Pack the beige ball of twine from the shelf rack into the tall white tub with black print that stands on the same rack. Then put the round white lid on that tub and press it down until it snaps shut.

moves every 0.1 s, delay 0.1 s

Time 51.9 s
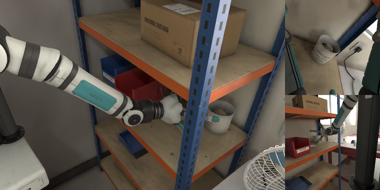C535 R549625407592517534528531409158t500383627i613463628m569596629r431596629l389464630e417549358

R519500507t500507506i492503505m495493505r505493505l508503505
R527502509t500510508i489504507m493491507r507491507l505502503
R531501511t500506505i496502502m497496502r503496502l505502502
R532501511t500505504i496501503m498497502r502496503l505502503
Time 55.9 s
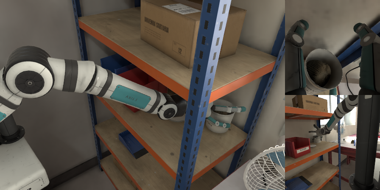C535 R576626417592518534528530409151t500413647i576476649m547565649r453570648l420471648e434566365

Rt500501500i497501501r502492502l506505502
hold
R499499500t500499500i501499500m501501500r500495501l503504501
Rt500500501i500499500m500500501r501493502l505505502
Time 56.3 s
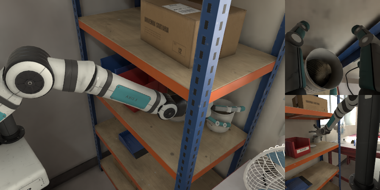C535 R576626417592518534528530409147t500414647i573477650m545562650r454569648l421471648e434566365

Ri499500500m499499501
Rt500501500l506505502
R499499499
hold
hold
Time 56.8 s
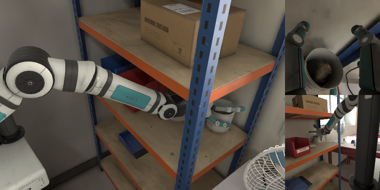C535 R576627417592518534528530409147t500415648i572476650m545562650r454569649l422471648e434566365

hold
hold
hold
hold
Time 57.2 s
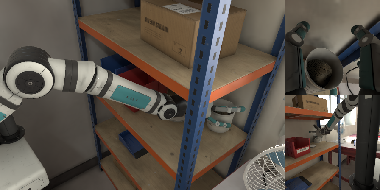C535 R576627417592518534528530409146t500415648i572476650m545562651r454569649l422471648e434566364

hold
hold
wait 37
Rt500498500i503499499m502502499r499495501l502505501
Rt500499500i501500500m500500499r501493502l504505502
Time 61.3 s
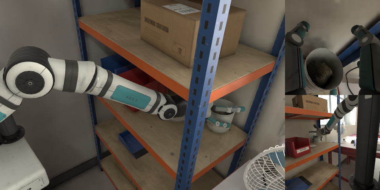C535 R576627417592518534528530409147t500415648i572476650m545562651r454569649l422471648e434566364

R499499500t500501500i500501500m500499500l505505502
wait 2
Ri499500500
Rr501493501
hold
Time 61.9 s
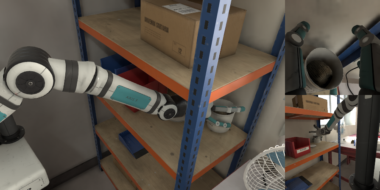C535 R576627417592518534528530409146t500415648i573477650m545561650r454569649l422471649e434567365

hold
Rl505506502
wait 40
Rt500498500i503499500m501503499r499496501l502505501
R499499500t500499500i501500500m500501500r500494502l504505502
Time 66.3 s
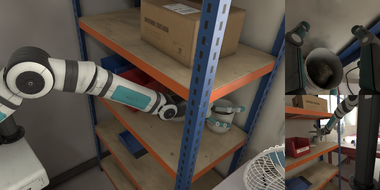C535 R576627417592518534528530409146t500415648i572477650m545561650r455569649l422471649e434567365

Ri499500500r500493502
Rt500501500m499499500
hold
Rl505505501
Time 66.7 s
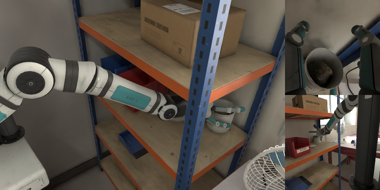C535 R576627417592518534528530409147t500415648i572476650m545562650r454569649l422471649e434567365

hold
hold
hold
hold
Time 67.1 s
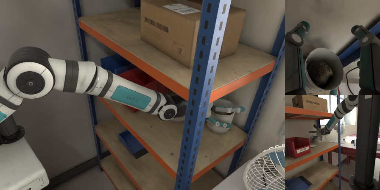C535 R576627417592518534528530409146t500415648i572477650m544561650r454569649l423471649e434567365

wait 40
Rt500498500i503499500m502502500r499495501l501505501
R499499500t500499500i501500500m501501500r500493501l503505501
Rt500501500m500499500r501493501l504505501
Ri498501500l505505502
Rr501493502
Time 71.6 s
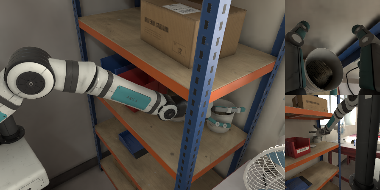C535 R576627417592518534528530409147t500414648i573476650m545562650r454569648l422471648e434567365

R498499499
hold
hold
hold
R499498500
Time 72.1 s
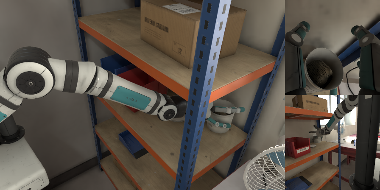C535 R576627417592518534528530409145t500416648i572477650m545561650r455569649l422471649e434567365

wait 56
R491497496
R481497492500499500500
R472496487500497500500
R468498483500496500500
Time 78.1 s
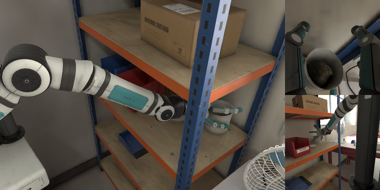C535 R573627415592518534528530409145t500416648i572477650m545561650r455569649l422471649e432564363

R466499481500496500500
R465499482500496500500
R465499482500496500500
R465499482500497500500
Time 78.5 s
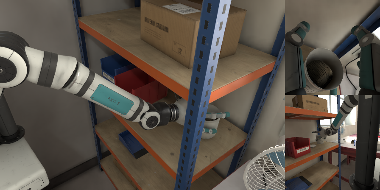C535 R558627408590518540533530411145t500416648i572477650m545561650r455569649l422471649e424554358

R465499482500497500500
R466498482500496500500
R466499482500496500500
R465499482500496500500
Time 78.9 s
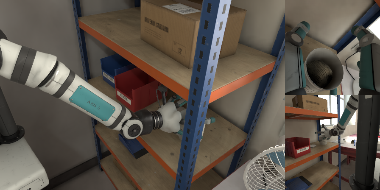C535 R544627400588518544538530412145t500416648i572477650m545561650r455569649l422471649e415547353

R465499482500496500500
R467499483500497500500
R474500486500498500500
R482500490
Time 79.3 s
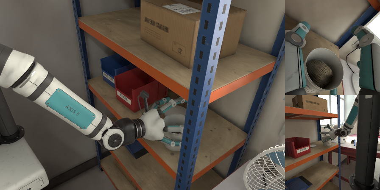C535 R529627393586518549542530415145t500416648i572477650m545561650r455569649l422471649e407542348

R491500495500499500500
hold
R499499500
hold
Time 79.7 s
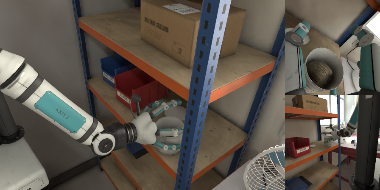C535 R524627390585517550544530415145t500416648i572477650m545561650r455569649l422471649e404540347

hold
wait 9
R499500499
hold
R499501500
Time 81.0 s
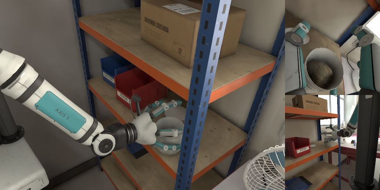C535 R524628390585518550544530415145t500416648i572477650m545561650r455569649l422471649e404540347

R499501500
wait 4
Rt500499500m500501500l504505501
Ri504499500m502503500r499496501l501504501
Rt500498499i509497498m505507498r496500499l496502499
Rt500497499i511496497m506509497r494502498l494502498
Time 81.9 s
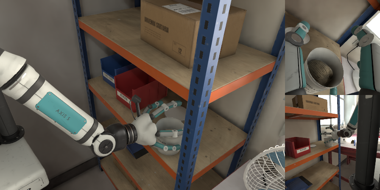C535 R524628390585518550544530415146t500415648i572477650m545562650r455569649l423470649e405541347

Ri508497497m505507497r494502498l494502498
R499499500t500496499i507498497m504506497r492504497l491502497
Rr493504498l492502498
Ri503499499l495501498
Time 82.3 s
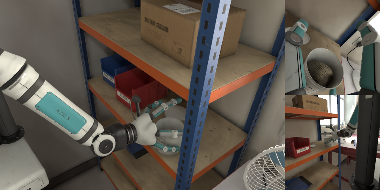C535 R524628390585518550544530415158t500411646i584473647m552571647r449572647l416471646e405541347

Rm501501500r500501500l500500501
Rr502499501l502499501
Rt500499500m501501500
R499497499t500497499i502499499m502502499r500501499l499499499
R499496499t500498499m501501499
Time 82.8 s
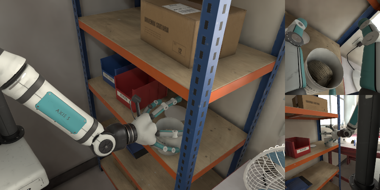C535 R524628390585518550544530415158t500409646i587472646m554574646r446574646l413472646e405541347

R499496500t500496497i505498497m503504497r497504497l496499497
R499496500t500500499i501500499m500501499r499501499l499500499
R499496500t500497498i503499498m502503498r498503498l497499498
R499497500t500495497i505499497m503504497r497504497l495498497
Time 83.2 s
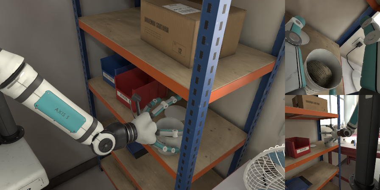C535 R524627390585518550544530415158t500405644i590471644m556576644r444577644l410471644e404540347

R499498500
Ri503499498
hold
hold
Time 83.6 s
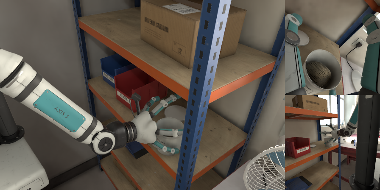C535 R524626390585518550544530415158t500401641i594470641m558580641r441580641l406469641e403540347

R491498495
R483497490501501500500
R475495489502503503500
R472495492504506507500
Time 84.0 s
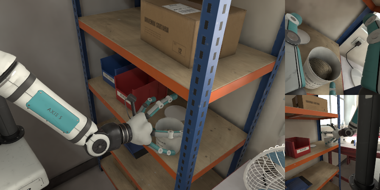C535 R521626388585517550543531415158t500400641i594469641m559580641r441581641l406469641e401539346

R472494501509510511500
R476495509513514514500
R480495515516515515500
R483495519519514515500
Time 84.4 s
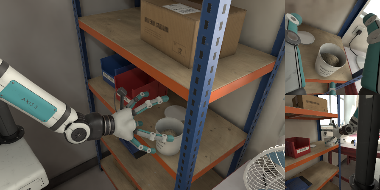C535 R509624388589526538521550416158t500400641i595469641m559580641r441581641l406469641e387535345

R486496522520513513500
R489497523521513512500
R492498524521513511500
R495498526522513510500
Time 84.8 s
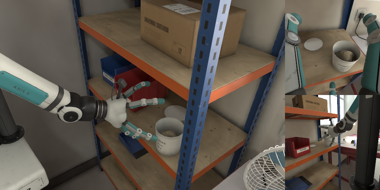C535 R504623398590533529494575434158t500400641i595469641m559580641r441581641l406469641e380533346

R499500527522513509500
R505500529522513509500
R513502533522512508500
R521504536522510506500
